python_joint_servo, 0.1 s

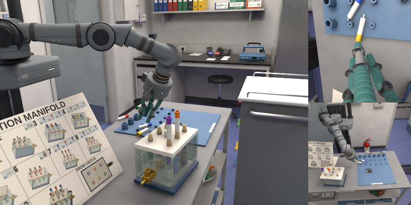R joints 32 -62 85 32 -9 99 -140, 510 224 109, -44 17 -88, 68 71 -20, 26. Torso joints 936. Base. Camera 967 -698 509, -39 87 -31, 92 40 -3
arm.servo_j([0.556, -1.077, 1.485, 0.552, -0.150, 1.723, -2.452])
arm.gripper.move(0.026)
torso.move(0.936)
base.move(0.000, 0.000, 0.000)

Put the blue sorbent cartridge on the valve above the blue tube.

arm.servo_j([0.560, -1.116, 1.484, 0.548, -0.165, 1.704, -2.485])
